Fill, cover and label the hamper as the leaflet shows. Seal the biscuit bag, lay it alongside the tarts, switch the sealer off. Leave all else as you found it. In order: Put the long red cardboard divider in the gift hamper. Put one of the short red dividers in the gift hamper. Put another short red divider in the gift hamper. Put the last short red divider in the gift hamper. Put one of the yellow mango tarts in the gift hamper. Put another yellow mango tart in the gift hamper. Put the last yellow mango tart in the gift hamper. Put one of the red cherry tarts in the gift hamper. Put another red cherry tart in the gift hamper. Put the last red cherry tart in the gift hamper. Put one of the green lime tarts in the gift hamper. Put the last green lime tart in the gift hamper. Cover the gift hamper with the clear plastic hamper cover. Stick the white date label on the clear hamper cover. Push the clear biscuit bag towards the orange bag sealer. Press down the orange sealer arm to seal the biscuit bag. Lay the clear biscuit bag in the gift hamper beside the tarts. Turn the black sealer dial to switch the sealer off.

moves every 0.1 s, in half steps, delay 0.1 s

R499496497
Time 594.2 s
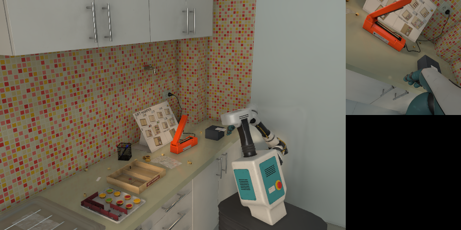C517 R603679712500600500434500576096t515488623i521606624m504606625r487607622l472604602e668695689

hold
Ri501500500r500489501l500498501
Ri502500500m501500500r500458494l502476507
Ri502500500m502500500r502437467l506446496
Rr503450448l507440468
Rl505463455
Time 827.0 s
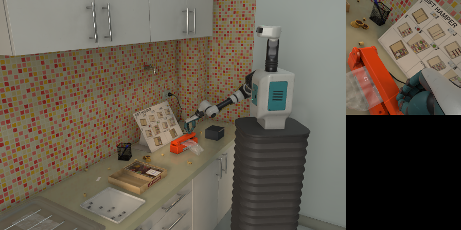C517 R531688757496600497402497519000t514545621i521552623m504552623r488557622l472558609e632615763

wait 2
R498492499507502492500
R497480497512502485500
R488454485517502481500
R478428473521502482500t501493503i500503502m500504502
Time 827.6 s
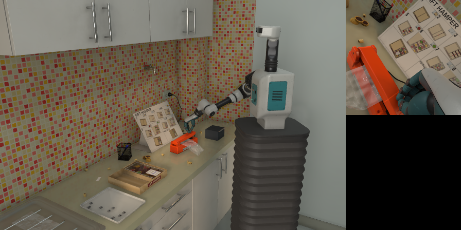C517 R530684757504600503402503520000t514545621i521553624m504553624r488557622l472558609e630615764

R469418462520500484500
R476444471515500488500m500505503
Rt500497501m500505502
R499498497t500498501
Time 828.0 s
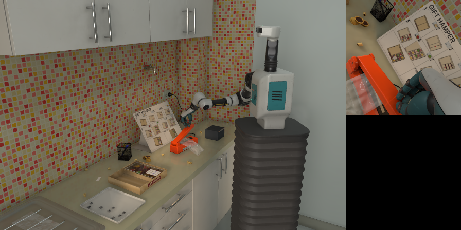C517 R526673752512598513403509521002t515538624i521556626m504555625r488557622l472558609e624628757

Rt500499500m500504502
R499492497
R493478489503500499500
R484462480506498496500
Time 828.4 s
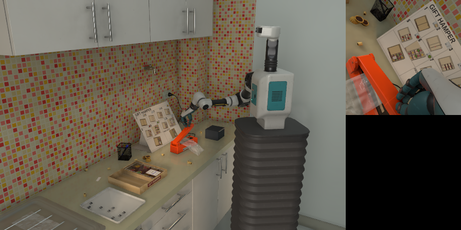C517 R526671752512598514403509521004t515538624i521556626m504557626r488557622l472558609e623628756

R473454467509498493500
R464448458513500487500
R456450449515500486500
R454454444516500484500m499500500
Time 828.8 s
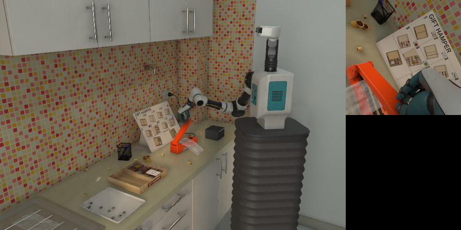C517 R520662745518596521403514521004t515538624i521556626m504558626r488557622l472558609e606646736

R454460444516500484500
R457466447515500486500m500499499
R466476457512498489500m500498499r499499500
R477484469509498493500
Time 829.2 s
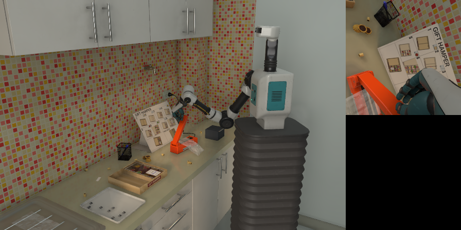C517 R511656736527592530405521523004t515538624i521556626m504557626r488557622l472558609e585651711

R491490484m500499500
hold
Rr501500500
hold
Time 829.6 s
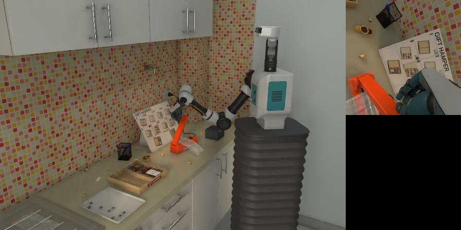C517 R510655734528590532405522523003t515538624i521556626m504556626r487556622l472558609e582651707

R501498496t500498500i500502500m500502500r500502500l500502500
R507502492500494500500t500486500i500514499m500514499r500512500l500513500
R515506486499482502500t500474500i500524500m500523500r500526500l500523500
R525514483497468503500t500466500i500532500m500534500r500531500l500528499
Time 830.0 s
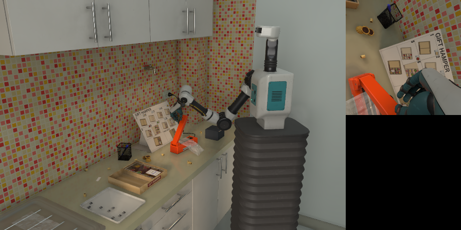C517 R511656733526591533404522518029t515525625i521569625m504569625r487569622l472571610e584652707

R534520480497456503500t501468500i500533500m500537500r500530501l500528495
R539526480497450503500t500466494i500536492m500536494r500532495l499529488
R542532476495446502500t500474491i500526491m501522493r500528492l501521488
R543536479495444502500i500515492m501513493l501513492
